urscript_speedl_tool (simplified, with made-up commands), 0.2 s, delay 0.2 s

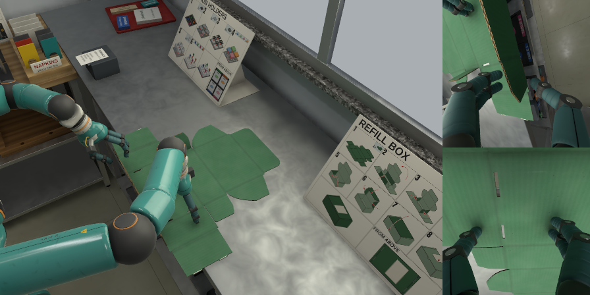R -112 930 677, 6 100 5, -54 -1 84, 114, tips 0 -68 144, 12 65 146, -12 63 147. L -332 890 829, 46 89 6, -87 46 -16, 46, tips 0 32 145, 12 -31 146, -12 -31 147. Base. Camera 948, 0 72 70, 100 0 0

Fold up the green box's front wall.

right: speedl(in_tool([-0.005, -0.003, -0.044, 0.00, 0.00, 0.00]), a=5)
right: rq_move(30)
right: set_thumb([0.000, 0.000, 0.000])
right: set_index([0.000, 0.000, 0.000])
right: set_middle([0.000, 0.000, 0.000])
left: speedl(in_tool([0.088, -0.030, -0.023, 0.19, 0.41, 0.43]), a=5)
left: rq_move(148)
left: set_thumb([0.000, 0.018, 0.000])
left: set_index([0.000, -0.027, 0.000])
left: set_middle([0.000, -0.028, 0.002])
set_base([0.000, 0.000, 0.00])
